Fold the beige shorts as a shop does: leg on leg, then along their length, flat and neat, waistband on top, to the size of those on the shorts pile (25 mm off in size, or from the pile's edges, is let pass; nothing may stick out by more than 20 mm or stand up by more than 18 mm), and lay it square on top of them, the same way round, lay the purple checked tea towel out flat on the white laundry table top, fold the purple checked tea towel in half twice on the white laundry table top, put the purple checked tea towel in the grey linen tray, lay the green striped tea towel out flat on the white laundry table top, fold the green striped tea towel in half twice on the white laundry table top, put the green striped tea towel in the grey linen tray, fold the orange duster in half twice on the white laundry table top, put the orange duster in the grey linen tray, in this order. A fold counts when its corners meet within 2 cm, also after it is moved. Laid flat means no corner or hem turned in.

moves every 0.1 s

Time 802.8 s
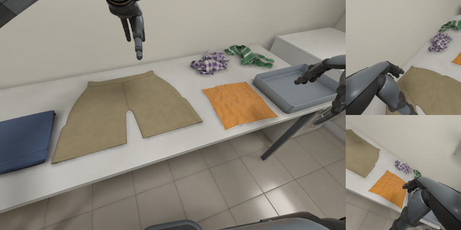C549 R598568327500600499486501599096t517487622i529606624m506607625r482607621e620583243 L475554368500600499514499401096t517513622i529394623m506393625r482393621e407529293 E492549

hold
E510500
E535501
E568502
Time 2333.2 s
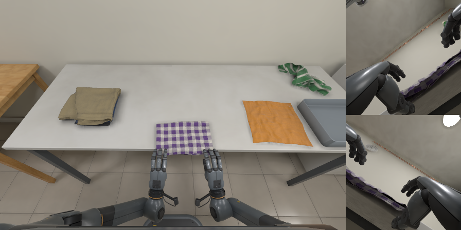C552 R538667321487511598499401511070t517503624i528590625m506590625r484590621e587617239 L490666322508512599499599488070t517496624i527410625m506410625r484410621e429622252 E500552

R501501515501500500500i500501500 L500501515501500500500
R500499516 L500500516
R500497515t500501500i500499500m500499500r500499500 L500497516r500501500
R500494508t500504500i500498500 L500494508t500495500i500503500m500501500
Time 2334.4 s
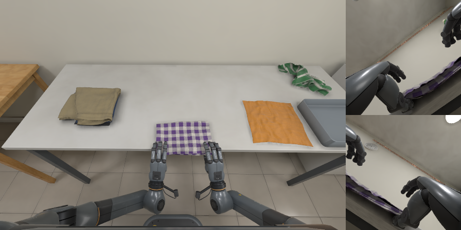C552 R538661326487513598499401513060t517509624i527585625m506587625r484583621e592615240 L490660327508513599499599487056t517488624i527417625m506414625r484418621e424620254 E500552

R500497501500500500500i500495500m500495500 L500497500m500505500r500502500
Rt499500500i500499500m500499500r500497500 Lt500498500m500501500r500504500
R500500500t500504500i500497500m500499500r500496500 Lt500494500i500503500m500501500r500504500
Rt500501500i500499500m500498500r500500501 Lt500499500i500501500m500501500r500502500
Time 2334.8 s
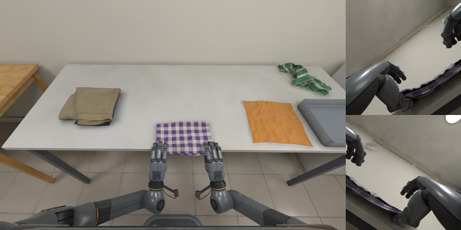C552 R538660326487513598499401513053t517512624i527581625m506583625r485579621e592615240 L490660327508514599499599486050t517486624i527420625m506418625r485422621e423620254 E500552

Rt500502500i500498500m500499500r500497500 Lt500501500m500502500r500498500
Rt500506500i500496500m500497500r500496500 Li500499500
Rt500499500i500501500m500499500r500501500
Rt500499500i500501500m500499500
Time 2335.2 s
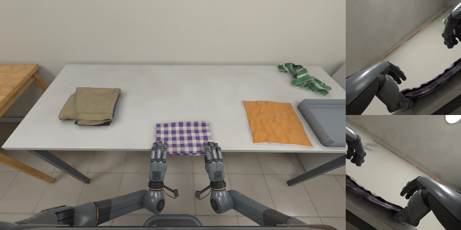C552 R538661326487513598499401513047t517516624i526578625m506580625r485577621e592615240 L490660327508514599499599486050t517486624i527420625m506420625r484420621e423620254 E500552

hold
Ri500501500
R500499500499500500500t500501500i500499500r500499500 Lt500499500r500502500
R500498501497500499500t500501500m500499500r500499500 L500498501498500500500i500501500m500501500r500501500
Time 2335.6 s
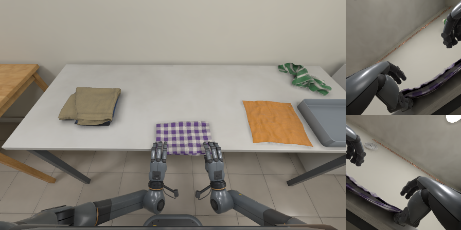C552 R538660326487515598499401514049t517514624i526579625m506580625r485579621e592615240 L490659328508514599499599486050t517486624i527420625m506420625r485421621e423620254 E500552

R500496501495501499500t500503500i500497500m500497500r500497500 L500496502495500500500t500497500i500503500m500503500r500503500
R500494502493501499500t500503500i500498500m500499500r500495500 L500494502493500501500t500497500i500502500m500501500r500505500
R500493502491500498500t500508499i500496499m500498499r500495500 L500492503491500501500t500492499i500504499m500502499
R499493503490500498500t501512498i500494499m500496499r500495500 L500493504490500501500t500499500i500501500m500501500r500502500
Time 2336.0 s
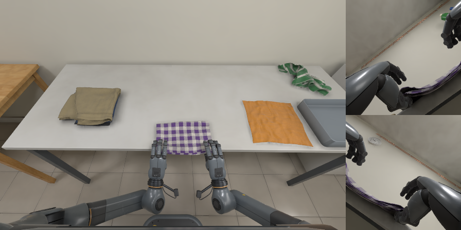C552 R538658327488524596497403524043t517517624i526577625m506578625r485575621e597612237 L490657329508524597498597476044t517483624i526423625m506422625r485425621e418618253 E500552

R499494504490500499500t500509499e511492491 L500494504490500501500t500496500i500503500m500503500r500504500
R499495505490500499500t500506499i500496500r500497500e510493491 L500495505490500501500t500501500i500501500m500502500r500499500
R500495505490500499500t499494501i500502501m500499501r500502500 L500496505490500501500t500498500m500501500r500503500
R500496505490499499500 L500496506490500500500t500493499i500503500m500501500r500503500
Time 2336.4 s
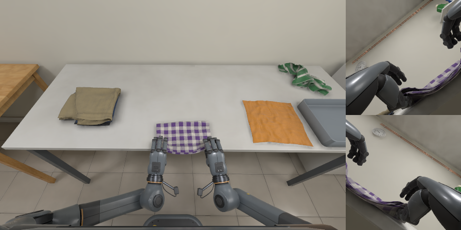C552 R538656329489542590495409541033t517524623i526573624m506575624r485573621e602608234 L490655331507541591496591459039t517481623i526425624m506424624r485427621e413616251 E500552

R500497505490499498500t500494501i500502501m500499501r500502500 L500497506490499500500t500499500i500500501r500502500
R499497505490500498500m500499500 L500497505490499501500t500496500i500502500m500502500r500502500
R500497505490501499500t500501500i500499500r500498500 L500497505490500501500t500501500i500499500m500501500r500499500
R500498505491500499500t500501500m500499500r500499500 L499498505491500501500t500502500i500501500m500502500r500498500
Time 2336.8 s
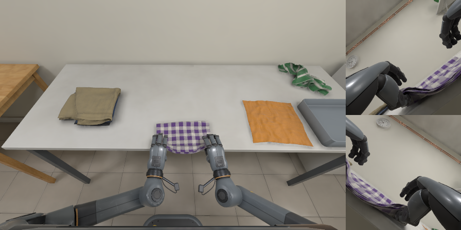C552 R538656332489555583493417555037t517520623i526574625m506574625r485573621e605605232 L490655333506555583496584445035t517477623i526426625m506426625r485429621e410615249 E500552

R500498504492500499500i500498500r500498500 L499498504492500501500t500502500i500501500
R500498503494500499500i500499500r500500499 L500499503494500500500
R499499501497500499500 L500499502496500500500e498498502
R500500501499500500500r500501500
